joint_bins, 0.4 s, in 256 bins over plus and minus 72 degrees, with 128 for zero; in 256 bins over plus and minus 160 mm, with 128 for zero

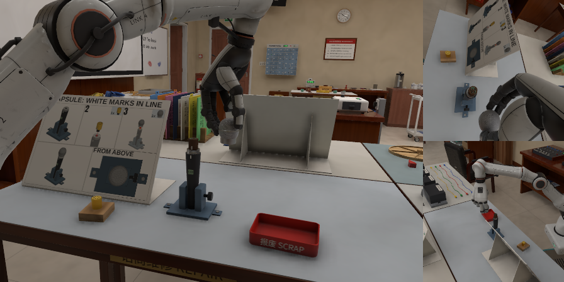R joints 8 38 42 -27 123 -125, 681 -51 224, -11 -35 -93, 20 91 -36, 44, tips 22 30 177, 34 95 179, 9 96 178, -14 61 79, -31 60 72. Torso joints 344. Camera 40 -477 364, 78 58 -23, 60 -80 3

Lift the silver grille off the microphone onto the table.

131 127 144 142 94 180 54 128 128 128 128 128 128 128 128 128 128 128 128 128 128 128 128
